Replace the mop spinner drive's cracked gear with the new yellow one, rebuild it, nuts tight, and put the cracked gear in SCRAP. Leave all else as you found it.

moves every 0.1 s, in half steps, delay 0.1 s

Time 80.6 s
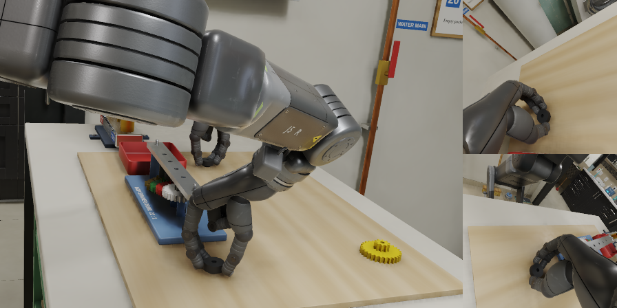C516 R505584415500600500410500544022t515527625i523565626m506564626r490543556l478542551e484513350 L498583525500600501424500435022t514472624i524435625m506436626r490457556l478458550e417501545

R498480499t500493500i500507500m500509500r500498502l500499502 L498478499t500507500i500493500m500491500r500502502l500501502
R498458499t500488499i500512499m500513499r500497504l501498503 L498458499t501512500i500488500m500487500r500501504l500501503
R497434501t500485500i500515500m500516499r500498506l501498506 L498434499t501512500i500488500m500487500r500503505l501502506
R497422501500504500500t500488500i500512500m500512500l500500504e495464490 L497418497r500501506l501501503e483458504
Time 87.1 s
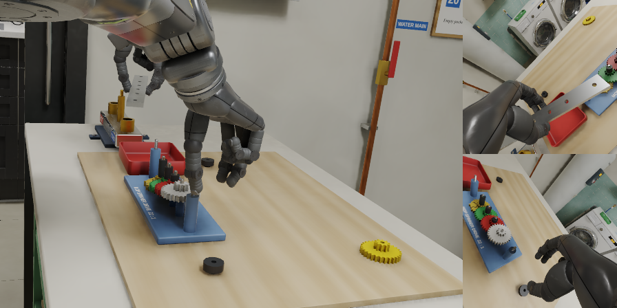C516 R500559426500600500564500577042t515519625i523576625m506576625r490540566l479539560e471495328 L462548516500600500401500488023t515472624i524435626m506434625r490457556l478458551e377489559

R458500604 L457480595500512500500
R461504596 L460482588502512501500
R470510572 L469484570502510501500
R481516544 L477488549502508501500
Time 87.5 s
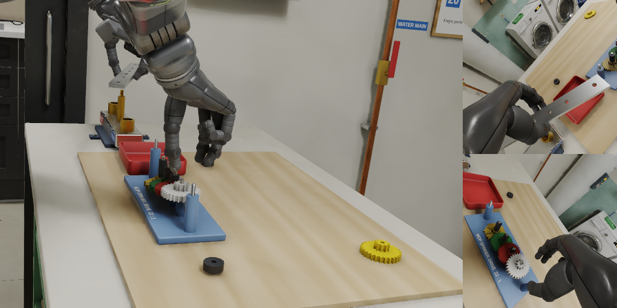C516 R492560447500600500564500577042t515519625i523576625m506576625r490540566l479539560e481491349 L454545536500600500400500496023t515472624i524435626m506434625r490457556l478458551e357499561

R492512516 L488492521
L497494503t503479493
hold
hold
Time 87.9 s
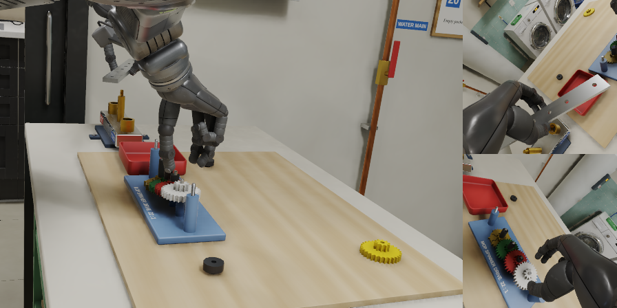C516 R490562451500600500564500577042t515519625i523576625m506576625r490540566l479539560e484492356 L452544540500600500400500499023t515472624i524435626m506434625r490457556l478458551e352502561

hold
hold
hold
R501498496 L501496496
L502496494
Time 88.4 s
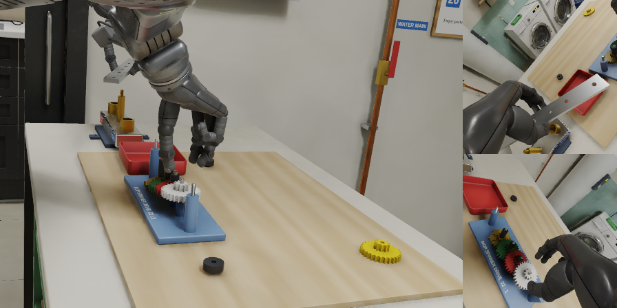C516 R490562451500600500564500577042t515519625i523576625m506576625r490540566l479539560e484492356 L452544540500600500400500499022t515472624i524435626m506434625r490457556l478458551e352502561

hold
hold
hold
R497508497499500502500t500506500i500495500m500495500e500498504
R497520497e502502505
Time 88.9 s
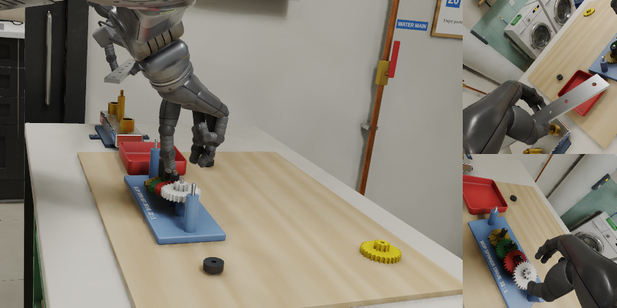C516 R491562451500600500564500577042t515519625i523576625m506576625r490540566l479539560e484492356 L452544540500600500400500499022t515472624i524435626m506434625r490457556l478458551e353502561

R497528497t500506500i500495500m500495500
R497532497t500505500i500495500m500495500
R499526497t500505500i500495500m500495500
R499518497t499505500i500495500m500495500
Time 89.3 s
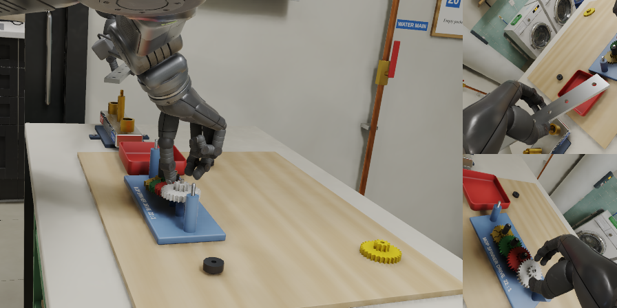C516 R490568451499600500564501577029t515526625i523570626m506570625r490540566l479539560e485495357 L452544540500600500400500499022t515472624i524435626m506434625r490457556l478458551e353502561

R499508497t499505500i500495500m500495500
Rt500505500i500495500m500495500
Rt500505500i500494500m500495500
Rt500505500i500494500m500495500
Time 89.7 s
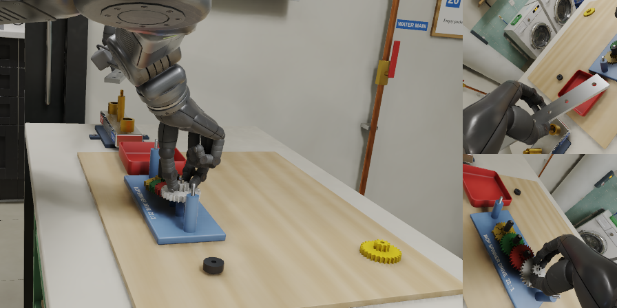C516 R490570451499600500564501577017t515532625i523563626m506563625r490540566l479539560e485496357 L452544540500600500400500499022t515472624i524435626m506434625r490457556l478458551e353502561

Rt500501500i500494500m500499500
Rt500505498i500498499m500498499r500500499
Rt501511496i499496498m500496498r500500498l500501498
Rt502516495i499495497m500493497r500500497l500500497
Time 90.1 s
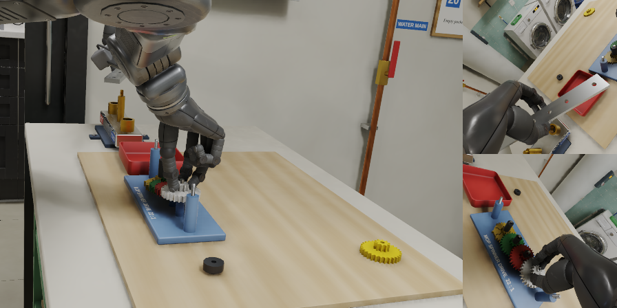C516 R490570451499600500564501577012t515533625i524559626m506561626r490540566l479539560e485496357 L452544540500600500400500499022t515472624i524435626m506434625r490457556l478458551e353502561

Rt502512496i499495498m500494497r500500497l501500497
R501492498i499494498r500500497l501500497
R501478498r500500497
R501460498r500500497l500500498
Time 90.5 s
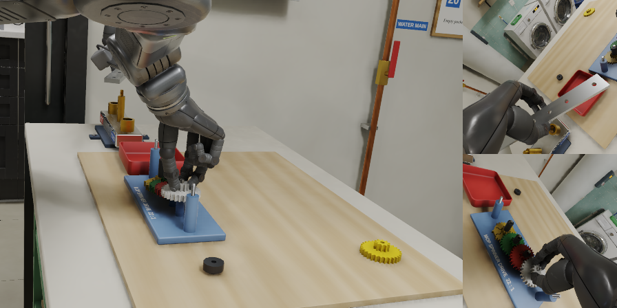C516 R490570451499600500564501577010t515535624i524560625m506560625r490540563l479539556e485496357 L452544540500600500400500499022t515472624i524435626m506434625r490457556l478458551e353502561

R499446497t501512496r500500497l500500498
R512442502l500500498
R536446512t501513496i499493498r500501497l500501498e493470506
R562462524m499494498l500501498e499478519
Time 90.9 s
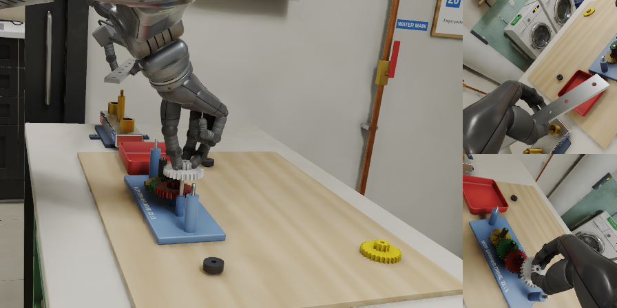C516 R491561451499600500564501577010t515535624i524559625m506560625r490540559l479539554e484491356 L452544540500600500400500499022t515472624i524435626m506434625r490457556l478458551e353502561

R580486531e506496528
R582516531t502513496r499501499l500501499e512516535
R572544525t502514495i498492497m500493497e515532538
R549568517t502515495l500501499e516544532
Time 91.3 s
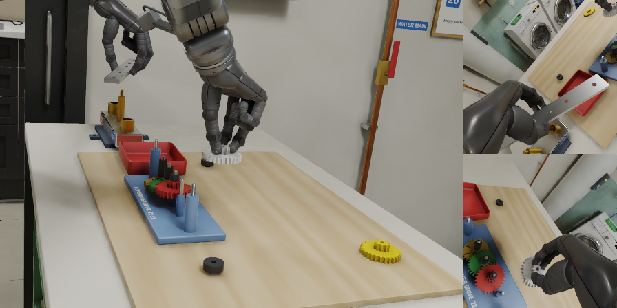C516 R506557457499600499564501577009t515535624i525559625m506560625r490541557l479541552e485490362 L452544540500600500400500499022t515472624i524435626m506434625r490457556l478458551e353502561

R529580509r500501499e512548524
R512580502e510544514
R503568497e507540509
R499550497e504528506
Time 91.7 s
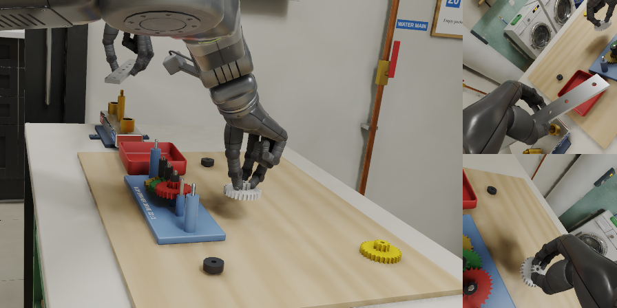C516 R513573460499600499564501577009t515535624i524559625m506560625r490542556l478542551e487499367 L452544540500600500400500499022t515472624i524435626m506434625r490457556l478458551e353503561

R497538497e503522508
R499516497
hold
R499498497
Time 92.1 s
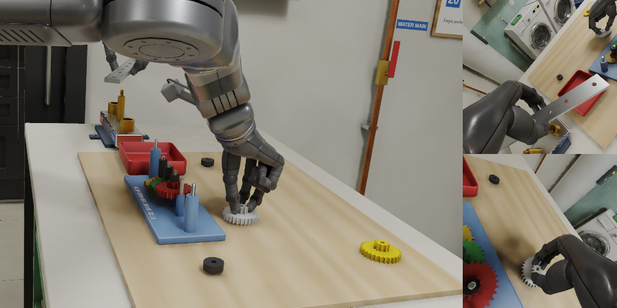C516 R513581460499600499564501577009t515535624i524559625m506560625r490542556l478542551e488504368 L452544540500600500400500499022t515472624i524435626m506434625r490457556l478458551e353502561

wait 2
Rt501507498i499496499m500497499
Rt500499500i500499500m500499500
Ri500501500m500501500
Rt500499500i500502500m500502500
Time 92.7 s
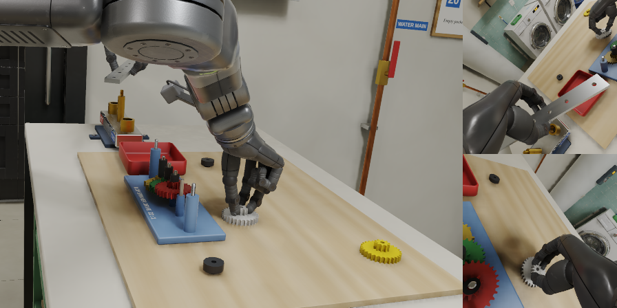C516 R513581460499600500564501577010t515534624i524560626m506560625r490542556l478542551e488504368 L452544540500600500400500499022t515472624i524435626m506434625r490457556l478458551e353502561

Rt500499500i500503500m500503500
R499494497t500498500i500503500m500503500
R499478497t500491500i500508500m500509500r500500503l500499503
R499454497t500486500i499513500m500513500r500499504
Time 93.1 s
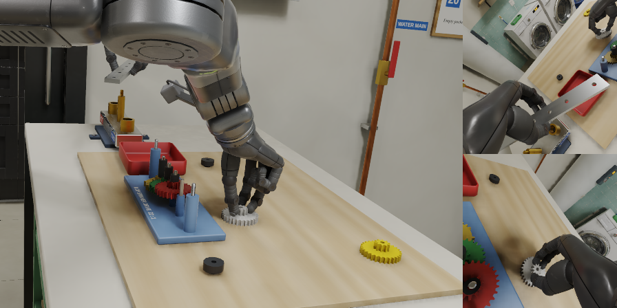C516 R513581460499600500564501577015t515532624i525562626m506563625r490542556l478542551e488504368 L452544540500600500400500499022t515472624i524435626m506434625r490457556l478458551e353502561

R493428497m500510500r500497505l501498506
R480412497r500499505e490450488
R453414499r500499504l500500503e488446487
R428432498r500501503l500500502e488454491
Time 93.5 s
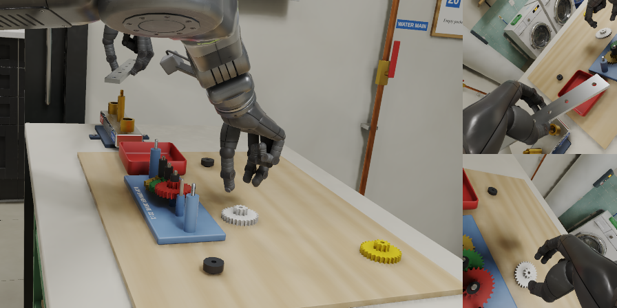C516 R512568460499600500564501577040t514519624i524575626m506575625r490540562l479539556e487497366 L452544540500600500400500499022t515472624i524435626m506434625r490457556l478458551e353502561

R405464496r500500502l500500502e491468495
R399488496r500500502
R416510496
R448518497
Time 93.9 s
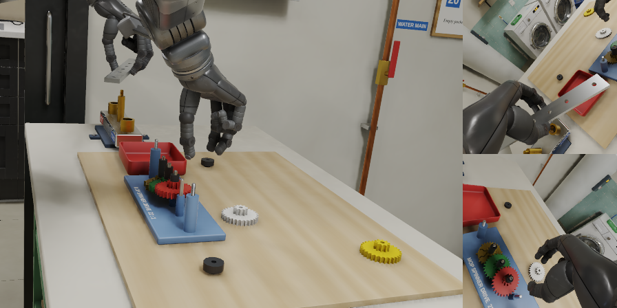C516 R494560460500600500564500577042t514518624i524575626m506575625r490540565l478539559e485489364 L452544540500600500400500499022t515472624i524435626m506434625r490457556l478458551e353502561

R475514497
hold
hold
hold
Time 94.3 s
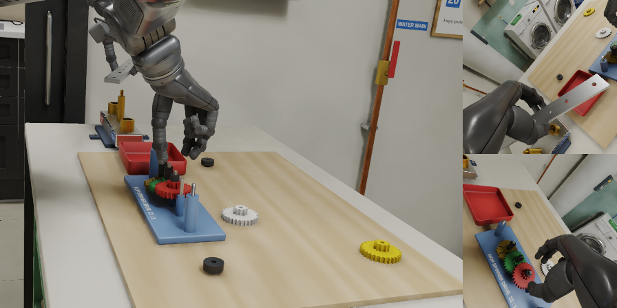C516 R487562460499600500564501577042t514518624i524575626m506575625r490540566l478539559e485491366 L452544540500600500400500499022t515472624i524435626m506434625r490457556l478458551e353502561

R498512499t501505500i500495500m500495500
R498526499
R499540497t500505500i500494500m500495500
R501542498501500498500t500504500i500494500m500495500e506522511
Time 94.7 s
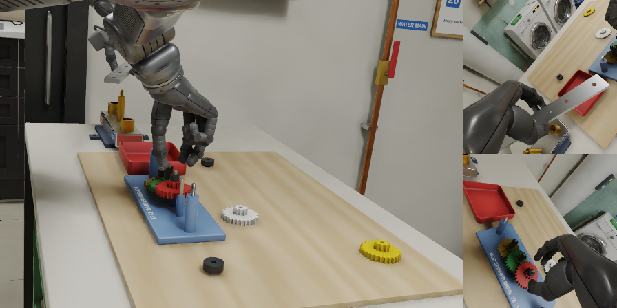C516 R487566460499600500564501577034t515522624i524571626m506571625r490540566l478539559e486493366 L452544540500600500400500499022t515472624i524435626m506434625r490457556l478458551e353502561

R499534497t500504500i500494500m500495500
R499522497t500504500i500494500m500495500
Rt500504500i500494500m501495500
R499502497t500504500i500494500m501495500
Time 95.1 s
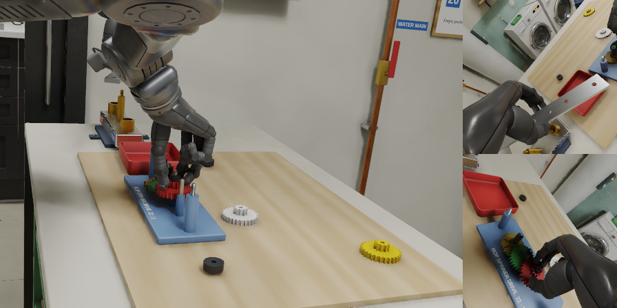C516 R487573460500600500564500577023t515527624i524564626m506565625r490540566l478539559e487497368 L452544540500600500400500499022t515472624i524435626m506434625r490457556l478458551e353501561

Rt500504500i500494500m500495500
Rt500504500i500494500m500495500
Rt500504500i500493500m500495500
Rt500505500i500499499m500500499
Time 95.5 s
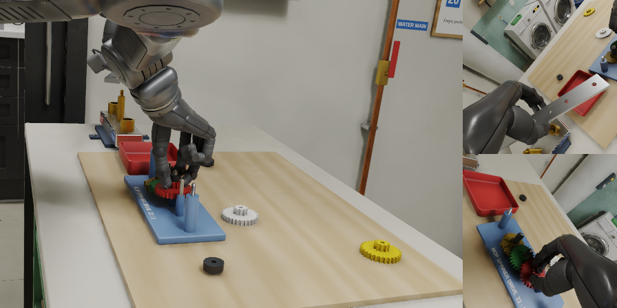C516 R487573460500600500564500577013t515531624i524558626m506560626r490540566l478539559e487497368 L452544540500600500400500499022t515472624i524435626m506434625r490457556l478458551e353501561

Rt500503499i499497499m500498499
Rt501507498i499495498m499496498r500500499l501500499
Rt501511496i498492497m499493497r500500497l501500497
hold
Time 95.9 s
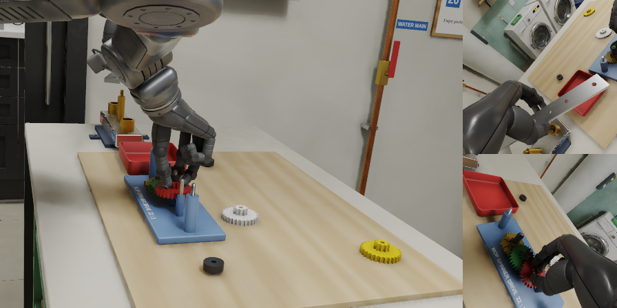C516 R487573460500600500564500577011t515533624i524558626m506559625r490540565l479539559e487497368 L452544540500600500400500499022t515472624i524435626m506434625r490457556l478458551e353501561

R499498497t501511497i498491497m500493498r500500497
R499486497m500494498r500500497l500500498
R499470497l500500498
R499452497r500500497l500501498
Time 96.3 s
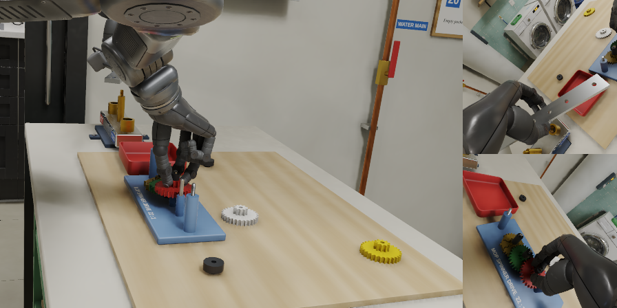C516 R487572460500600500564500577010t515533624i524557626m506558625r490540561l479540555e487497368 L452544540500600500400500499022t515472624i524435626m506434625r490457556l478458551e353501561

R499436497
R510432508r500501497l500501498
R529440526e492460514
R549460546
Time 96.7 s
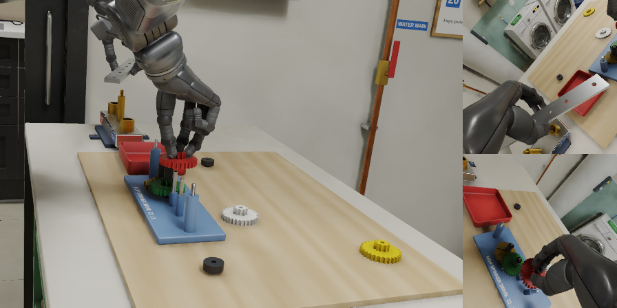C516 R488560461500600500564500577010t515532624i524556626m506558625r490540558l479541553e486490366 L452544540500600500400500499022t515472624i524435626m506434625r490457556l478458551e353501561

R564482563r500501498l500501498
R568512564
R560540555
R544564541r499502499e509544549
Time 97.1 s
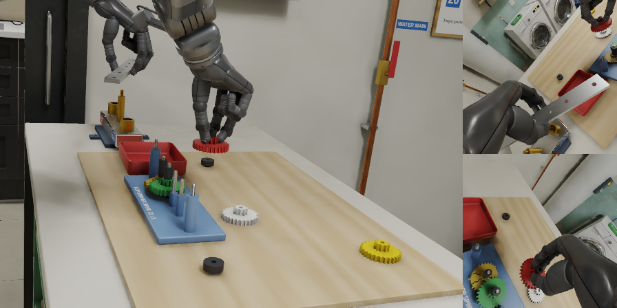C516 R501558474500600499564501577010t515532624i524556626m506558625r490541556l478542551e486489376 L452544540500600500400500499022t515472624i524435626m506434625r490457556l478458551e352501561

R527578523e506544541
R514580509
R504574501
R499558497
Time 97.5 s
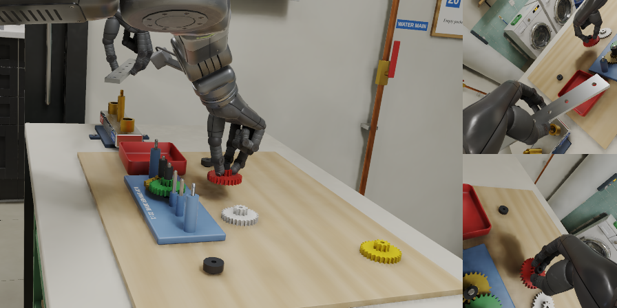C516 R507574479500600499564501577010t515532624i524556626m506558625r490543556l478542551e487498385 L452544540500600500400500499022t515472624i524435626m506434625r490457556l478458551e353501561

R499536497
R499518497
R499506497
hold
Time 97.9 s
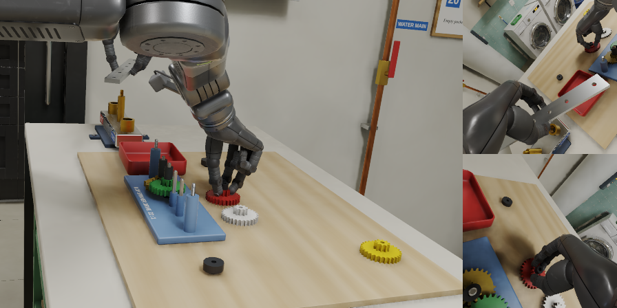C516 R507581479500600500564500577010t515532624i524556626m506558625r490543556l478542551e488504386 L452544540500600500400500499022t515472624i524435626m506434625r490457556l478458551e353501561

hold
Rt502509497i499495498m500496498
Rt501503499i500498499m500499499
Rt500499500i500501500m500501500
Rt500499500i500501500
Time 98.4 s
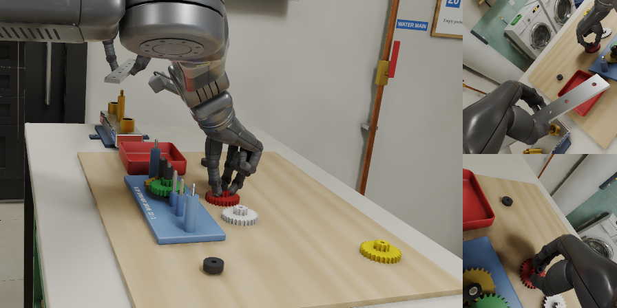C516 R507582479500600500564500577011t515532624i524556626m506558625r490543556l478542551e488505386 L452544540500600500400500499022t515472624i524435626m506434625r490457556l478458551e353501561

Rt500498500i499502500m500502500
R499494497t500498500i500503500m500503500
R499478497t500495500i500508500m500507500r500499501l500499501
R499454497t500490500i500514500m500511500r500499502e498468495
